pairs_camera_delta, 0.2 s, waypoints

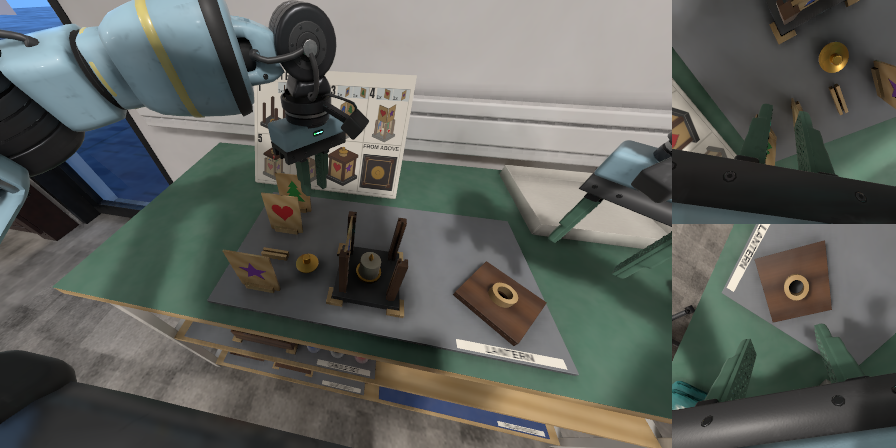R 331 32 291, 0 69 72, -60 -58 55, 60. L -41 -73 417, 0 69 73, -77 46 -43, 24. Base. Head 10 46. Camera 410, 0 -69 -73

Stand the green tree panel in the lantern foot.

R: position x=+0 y=+0 z=+0 rotation rx=-0.2 ry=-0.3 rz=-0.5 | L: position x=-23 y=-29 z=+30 rotation rx=+0.1 ry=-11.3 rz=-12.0 | base forward=+0 left=+0 turn_left=+0.0
